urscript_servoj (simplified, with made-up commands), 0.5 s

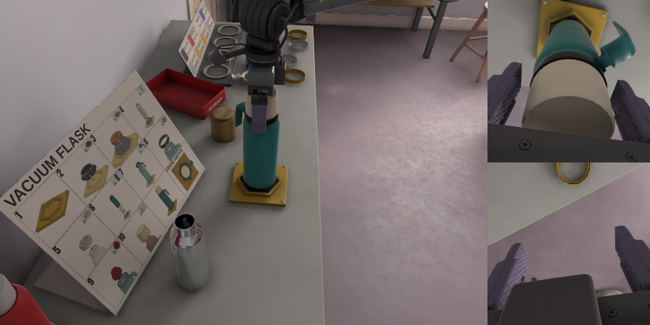R joints -23 1 1 118 16 -95 17, 296 -276 253, 1 0 -100, -54 -84 0, 94. L joints 27 -13 -7 55 55 -79 122, 546 149 223, 0 0 -100, -27 -96 -1, 94. Torso joints 741. Base. Camera 700 839 738, -12 -72 -68, -99 17 0
right: servoj([-0.4065, 0.0198, 0.0134, 2.0648, 0.2738, -1.6563, 0.2989])
right: rq_move(0)
left: servoj([0.4743, -0.2301, -0.1243, 0.9617, 0.9567, -1.3865, 2.1375])
left: rq_move(0)
set_torso([0.741])
set_base([0.000, 0.000, 0.0000])

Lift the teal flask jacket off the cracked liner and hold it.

left: servoj([0.4058, -0.1299, -0.2277, 1.1112, 0.6282, -1.5263, 1.5960])
